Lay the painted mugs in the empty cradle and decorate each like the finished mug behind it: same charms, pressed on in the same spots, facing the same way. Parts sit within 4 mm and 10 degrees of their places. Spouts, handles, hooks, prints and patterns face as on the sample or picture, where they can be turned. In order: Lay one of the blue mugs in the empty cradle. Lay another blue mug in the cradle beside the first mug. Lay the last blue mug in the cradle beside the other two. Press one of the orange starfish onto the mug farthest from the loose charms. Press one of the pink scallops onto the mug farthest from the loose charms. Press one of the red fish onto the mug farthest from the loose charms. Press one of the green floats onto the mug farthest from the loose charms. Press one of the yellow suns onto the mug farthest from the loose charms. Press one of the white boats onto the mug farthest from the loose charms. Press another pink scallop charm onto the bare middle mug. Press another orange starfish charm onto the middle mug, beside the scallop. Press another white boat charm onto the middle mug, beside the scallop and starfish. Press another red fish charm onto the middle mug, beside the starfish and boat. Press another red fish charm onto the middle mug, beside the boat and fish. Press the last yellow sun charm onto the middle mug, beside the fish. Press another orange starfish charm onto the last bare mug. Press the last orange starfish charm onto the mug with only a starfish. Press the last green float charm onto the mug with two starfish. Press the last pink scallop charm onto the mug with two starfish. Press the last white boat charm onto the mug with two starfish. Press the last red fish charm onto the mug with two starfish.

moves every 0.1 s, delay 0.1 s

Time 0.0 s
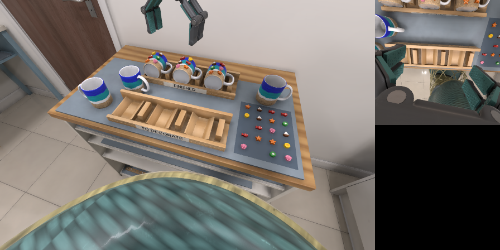C553 R490549355500600499585499448112e598504302

hold
R500498500
R500494500e500494500
R500488500e500487500
R500482500e500481500
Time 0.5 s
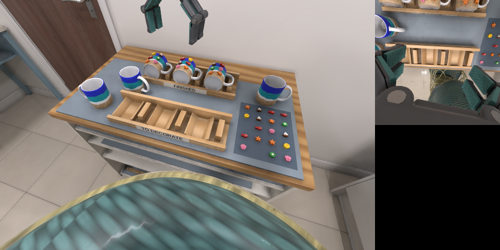C553 R490549355500600499585499448112e597504302

R500477499e500479500
R500473500e499477499
R499475500e499478499
R499479500e499479500
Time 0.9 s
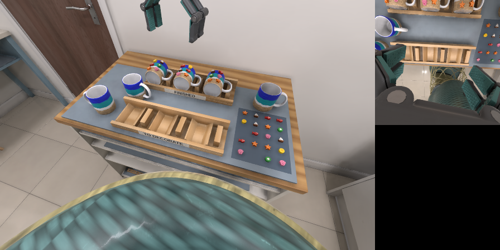C553 R489547355500600499585499448112e597504302

R500480500e500480500
R500481500e500480500
R500480500e500480500
R500481500e500480501
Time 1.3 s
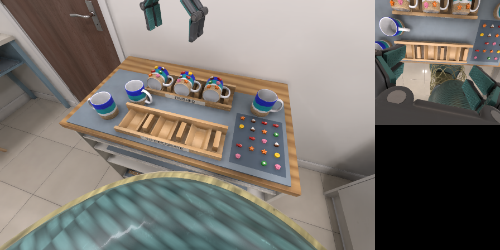C553 R489547355500600499585499448112e597503302

R500480500e501480501
R500478500e500479500
R500478500e500479499
R500480500e500480500
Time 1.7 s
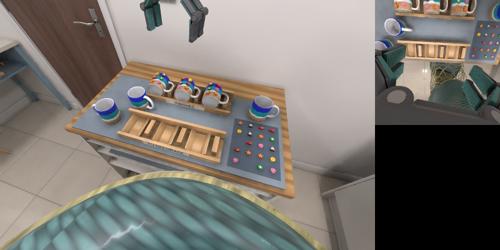C553 R489547355500600499585499448112e597504302

R500480500e500480500
R500481500e500480500
R500481500e500480500
R500482500e500481501
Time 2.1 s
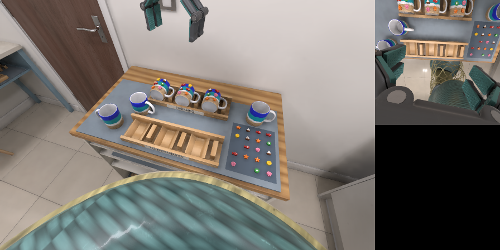C553 R490548355500600499585499448112e597504302

R500485500e501482501
R499490500e501487501
hold
hold
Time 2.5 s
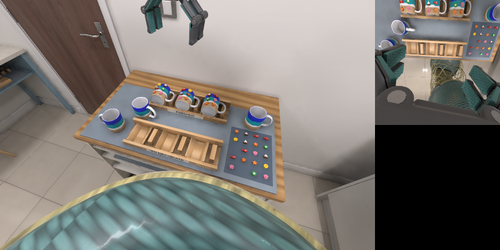C553 R489549355500600499585499448112e598504303

hold
R500499499
hold
R500500501500500500488
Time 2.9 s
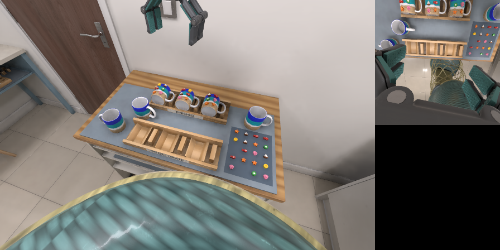C553 R489549355500600499585499448112e598504302

R502503506
R503508512499499499500
R505514521497499497500
R507520531496499496500
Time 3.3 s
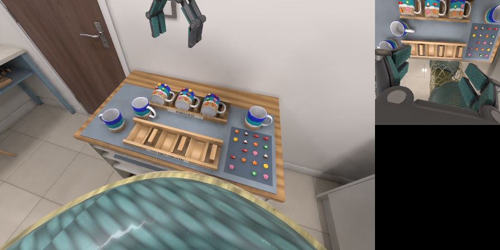C553 R491552360502600497586497449100e596507305

R510527539495498496500
R512529543495498496500
R512530544495498496500
R511530544496498495500
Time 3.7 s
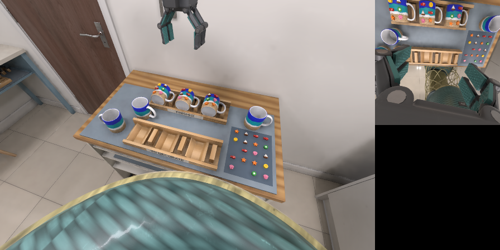C553 R495564377508599489587488452100e589516314

R511530544496498495500
R512530545496498495500
R513531545496497495500e470518518
R512529543496497496500e465509514
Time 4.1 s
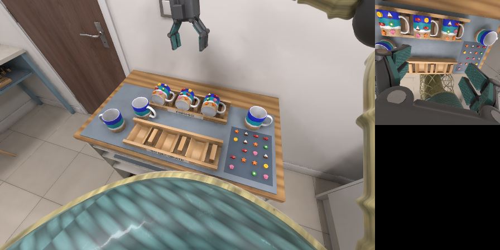C553 R501578397515597482587478456100e578525322

R509525538496498496500e466511512
R508520531497499496500e471516512
R506515521e482512508
R504508512500499499500
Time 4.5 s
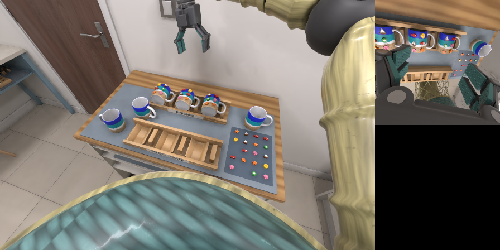C553 R504587410520595476587472459100e566531327

R501502504
R500500501
hold
hold
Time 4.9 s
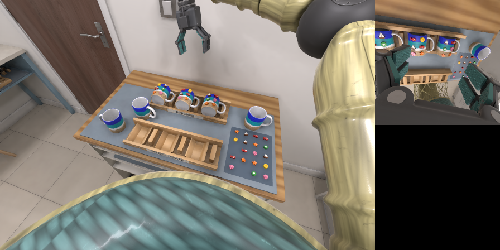C553 R504588411520595477587472460100e565532327

R504501497501500500500
R510503493503499500500
R519507488505498500500
R528510481507498501500
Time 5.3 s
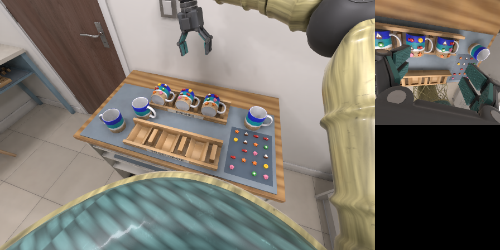C553 R509590409521596481588473460100e573530325

R536513476509498501500
R541514472510497501500
R542515471511497501500
R542515471511497501500
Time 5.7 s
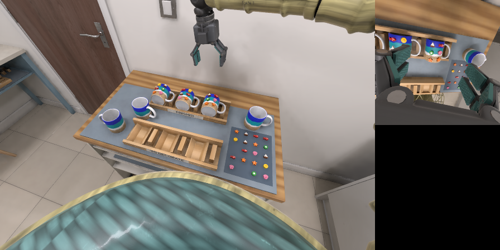C553 R525596398520598497590480460100e599525314

R542516471510497501500
R542516471510497501500
R543516471510497500500
R543516471511497500500
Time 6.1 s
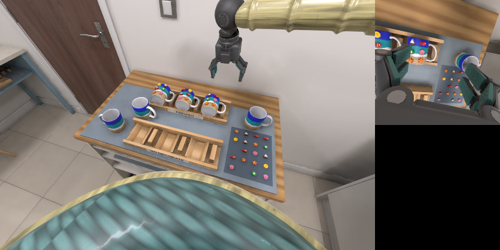C553 R544603385519597514592488462100e623524299

R542516471511497500500
R542516471510496500500
R542516471510497500500
R542517472511497500500
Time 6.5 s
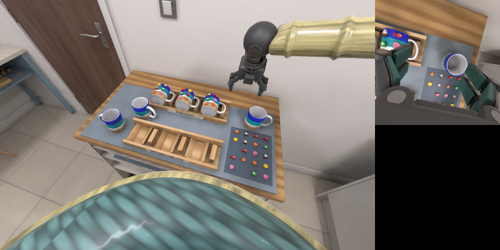C553 R562610373517593531594494465100e643526280

R541519472511497500500e541518452
R538523474509497500500e537523456
R528528481506498500500e527523470
R516531489504499500500
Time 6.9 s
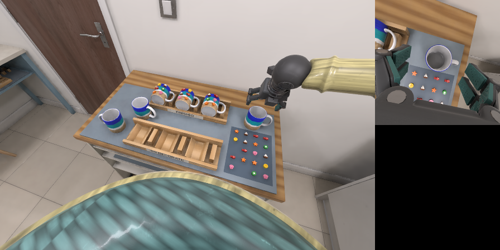C553 R578620362515588545595499469100e658534262

R506526496
R501516499
R500507500
hold
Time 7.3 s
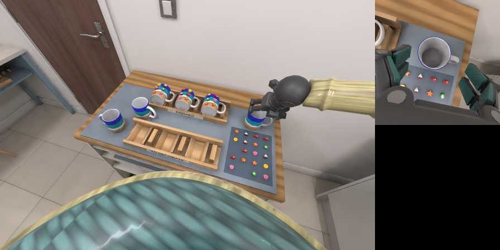C553 R580628361515587546595500469100e660539262

hold
R499500500
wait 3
R499505500
R498512500
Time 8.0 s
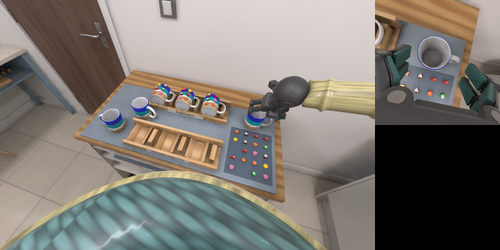C553 R580629361515587546595500469100e660539262

R496523500500501500500e500515510
R495533501501501500500e499521514
R496538504503501499500e500525515
R498537506505501498500e499526515
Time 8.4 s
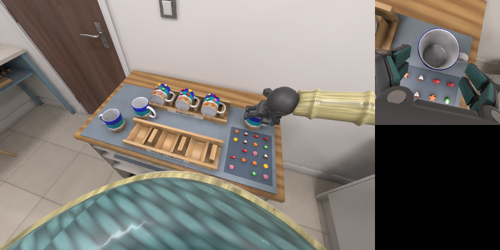C553 R578642362516587547595500468100e659547268

R501531510508500497500e500526512
R503525513511500496500
R504518512510500497500
R503512509507500498460
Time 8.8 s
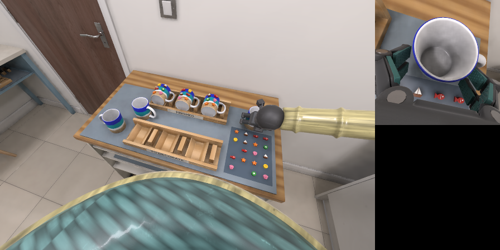C553 R579653366520579558595500467100e659557272

R502506505504500499460
R500502501502500499460
R500500500501500499460
R500499500500500500490
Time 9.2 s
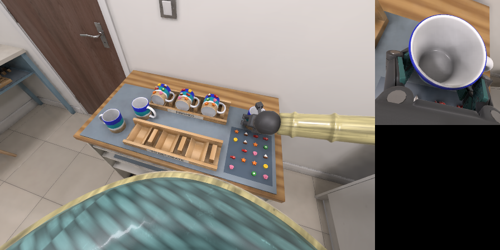C553 R579655368521576561595500467082e659559273

R500494500500500500490
R500487500500500500490
R500474500e501485493
R499462499e501478490
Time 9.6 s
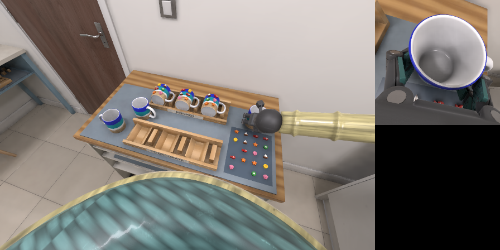C553 R579650368521577561595500467082e659556271

R496453497498500500500e498469490
R491448496496500501500e494462492
R481452490489500503500e488460498
R470459484482501505500e483462507
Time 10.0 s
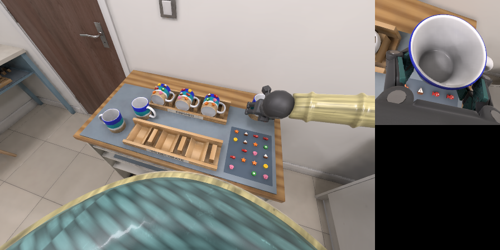C553 R576630365519582555595500467082e657541268

R460473479476501507500e478469517
R453484476472501508500e475481527
R450491473470501508500
R449493472470500509500
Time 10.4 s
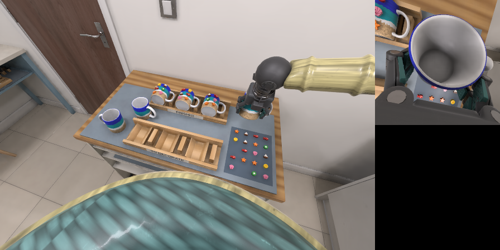C553 R557621355510598519594497466082e647532277

R449494472470500510500
R449494472469501510500
R450494473469501509500
R450494473469501509500
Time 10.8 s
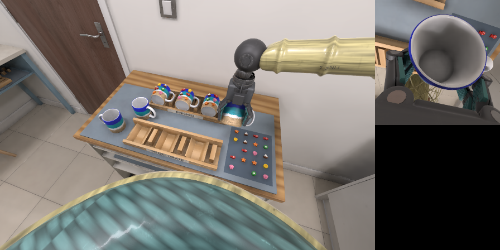C553 R536619343497597475594495467082e637536292

R449494472470501510500
R450496472470501510500
R454506475471501509500
R459518478474501508500
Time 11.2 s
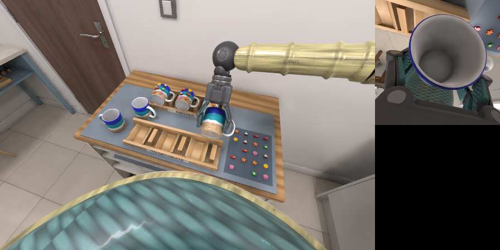C553 R516618331485576437595493469082e627550307

R473530486483501505500
R488535493492500503500
R497528497
R499517499
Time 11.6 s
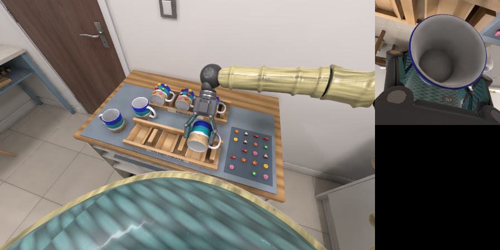C553 R508630327481564426595493470082e623565313

R499508500
hold
hold
hold
hold
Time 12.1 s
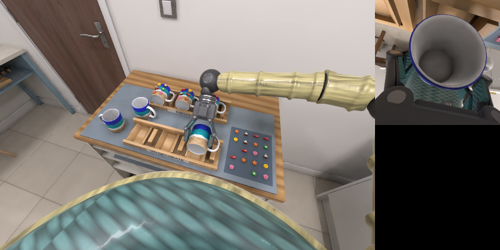C553 R508632327481564426595493470082e623566313

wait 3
R500501500
R500503500
R500504500
R500504499
R500504499
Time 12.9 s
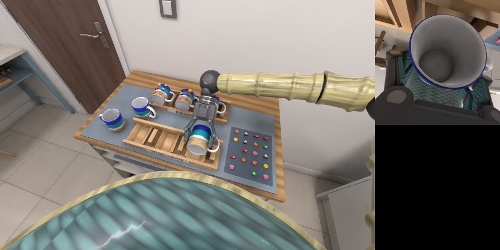C553 R508634327481564426595493470082e623567313

R500504499
R499504499
R499504499
R500498500
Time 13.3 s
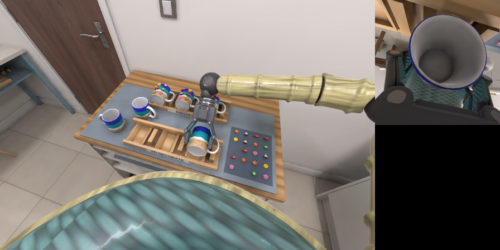C553 R508636326481564426595493470082e623569313

hold
hold
hold
hold
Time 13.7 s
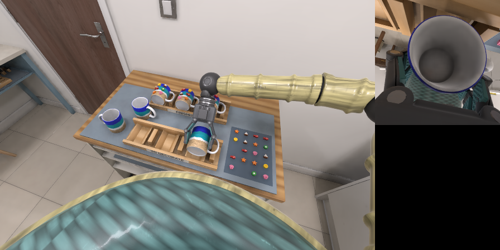C553 R508636326481564426595493470082e623568313

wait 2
R499501500
R499503499500500501500
R500504499
R500504500
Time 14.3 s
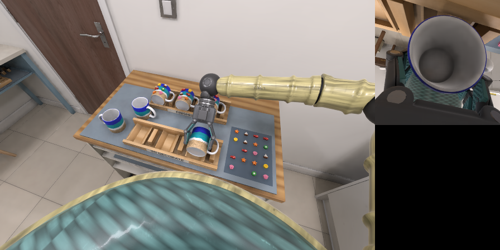C553 R508637326480564426595494470082e623569313

R500505500
R500505500500499500500
R500505500
R500505501
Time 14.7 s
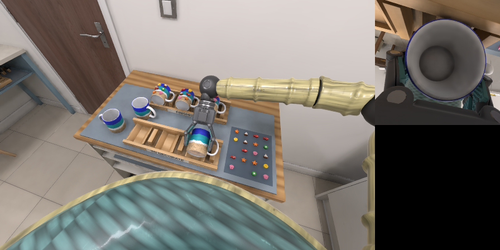C553 R508639326481564426595494470082e623571314

R500499500
hold
hold
hold
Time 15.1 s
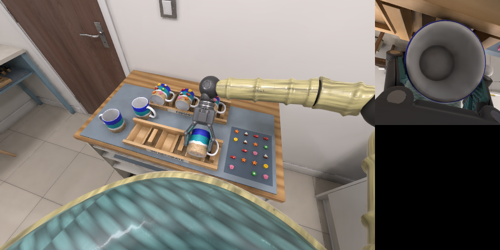C553 R508639326481564426595494470082e623571313

hold
hold
R500499501
R500499501
R500499502
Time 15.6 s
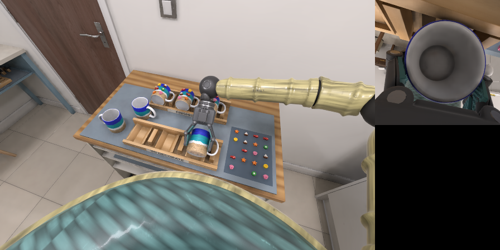C553 R508639326481564426595494470082e623571314

R501499503
R501498504
R502498505
R502498506
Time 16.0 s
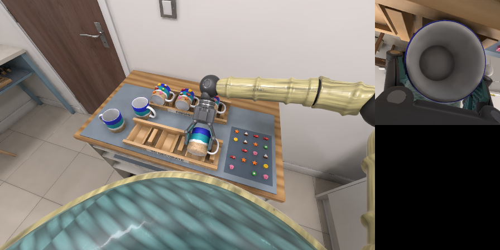C553 R509639328481564426595494470082e623571314

R501499505
R501499503
R500499500
hold
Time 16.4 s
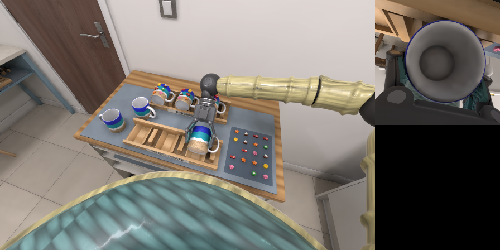C553 R509638329481564426595494470082e623571314

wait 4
R500500500
R499501500
R499503499
R500499500
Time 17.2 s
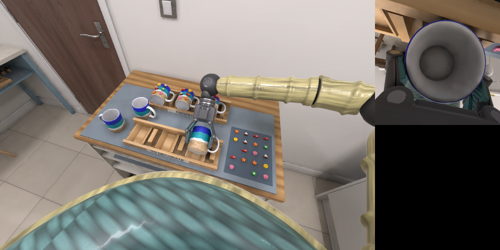C553 R509639329481565426595494470082e622570314

hold
hold
hold
hold
hold
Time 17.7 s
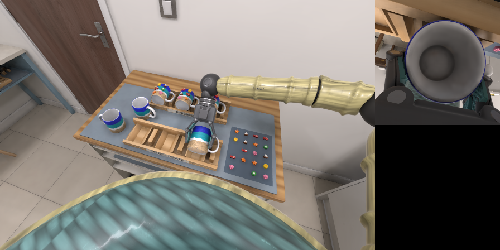C553 R509638329481564426595494470082e622571314

hold
hold
R500498501
hold
R500498501
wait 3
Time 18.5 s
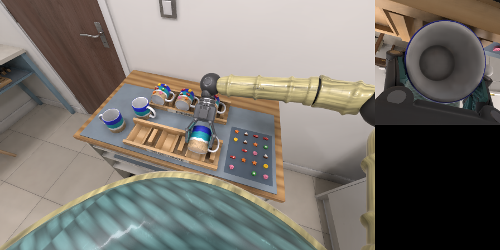C553 R509638329481564426595494470082e622571314

hold
R499501499
R499503499
R500505499
R500499500
hold
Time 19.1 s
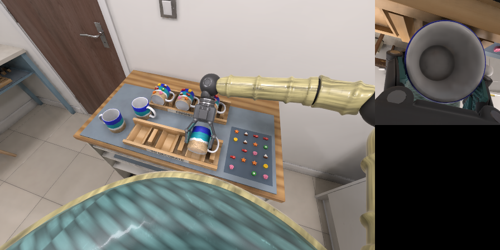C553 R509639329481565427595494470082e622571314

hold
hold
hold
hold
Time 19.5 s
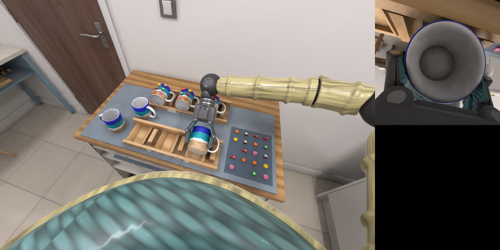C553 R509638329481564426595494470082e622571314

R499498499499500500500
R499498498498500501500
R498497498496501502500
R497496497494501502500
R497495496492501503500
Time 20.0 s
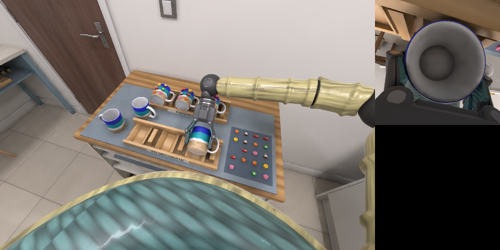C553 R508638328479560423595495470082e623573314

R496495496491500503500
R497496496491500503500
R497496497493501503500
R498497498495501502500
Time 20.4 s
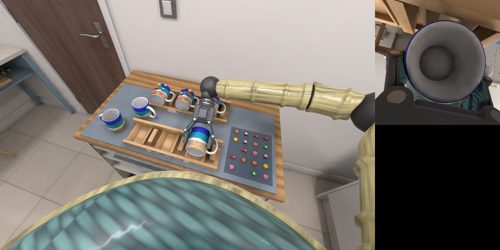C553 R507636326476549416595495470082e622579314

R499498498497500501500
hold
hold
hold
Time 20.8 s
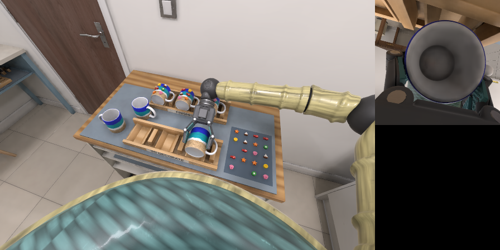C553 R507635326475546415595496470082e622580314

hold
R499499500
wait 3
R500500500
R500501500
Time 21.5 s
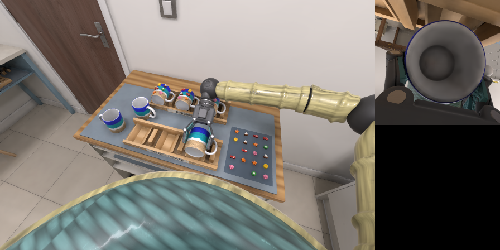C553 R506635326475546415595495470082e622580314

R500503500
R499504500500500499500
R499505500499500499500
R500505501
